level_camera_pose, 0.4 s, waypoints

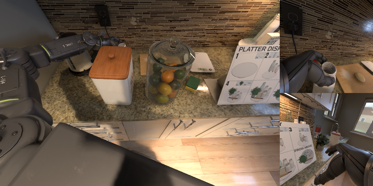R 701 324 144, 2 84 54, 91 -23 34, 74, tips 12 -4 105, 20 82 105, 5 83 105, -8 34 55, -18 32 50. L -109 380 607, 82 57 1, 1 0 -100, 38, tips 12 -13 104, 20 -62 105, 5 -64 105, -8 -34 50, -17 -34 45. Base. Head 20 55. Camera 529, 0 82 57, 100 0 0
R675581286502584554591477534074t500500500i500500500m500500500r500500500l500500500 L473595402582557501501500400038t500500500i500500500m500500500r500500500l500500500 B500500500 E500500

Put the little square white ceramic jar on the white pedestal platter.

R675581286502584554591476534074l500501499 L473591401582557501502500400023t502479495i499509498m500513496r500499498l500499498 E496500
